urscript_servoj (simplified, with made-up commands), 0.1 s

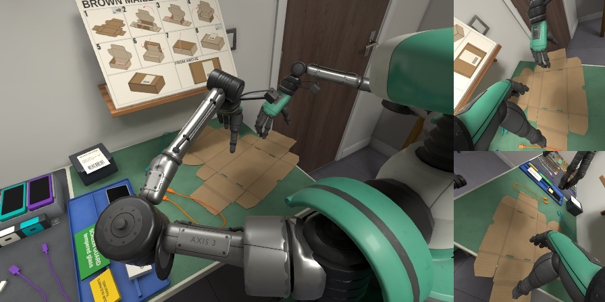R joints 87 39 -75 83 103 -78 -48, 535 -114 968, 0 -14 -99, 2 99 -14, 96, tips 15 -12 123, 21 106 124, 4 106 125, -13 107 122, -28 104 102. L joints 88 54 -62 119 80 -81 26, 461 118 1069, -5 6 -100, -80 59 7, 96, tips 15 12 123, 21 -106 124, 4 -106 125, -13 -107 122, -28 -104 102. Torso joints 250. Base. Camera -32 432 1502, 66 -39 -64, -52 -86 -2
right: servoj([1.5212, 0.6878, -1.3049, 1.4424, 1.7890, -1.3658, -0.8391])
right: rq_move(0)
right: set_thumb([0.015, -0.012, 0.123])
right: set_index([0.021, 0.106, 0.124])
right: set_middle([0.004, 0.106, 0.125])
right: set_ring([-0.013, 0.107, 0.122])
right: set_little([-0.028, 0.104, 0.102])
left: servoj([1.5404, 0.9502, -1.0884, 2.0730, 1.4000, -1.4205, 0.4460])
left: rq_move(0)
left: set_thumb([0.015, 0.012, 0.123])
left: set_index([0.021, -0.106, 0.124])
left: set_middle([0.004, -0.106, 0.125])
left: set_ring([-0.013, -0.107, 0.122])
left: set_little([-0.028, -0.104, 0.102])
set_torso([0.250])
set_base([0.000, 0.000, 0.0000])

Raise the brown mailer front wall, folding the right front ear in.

right: servoj([1.4889, 0.6849, -1.3107, 1.4240, 1.7736, -1.3413, -0.8686])
left: servoj([1.4106, 1.0467, -1.0859, 2.0287, 1.5119, -1.3072, 0.0489])
set_base([0.000, 0.000, 0.0002])
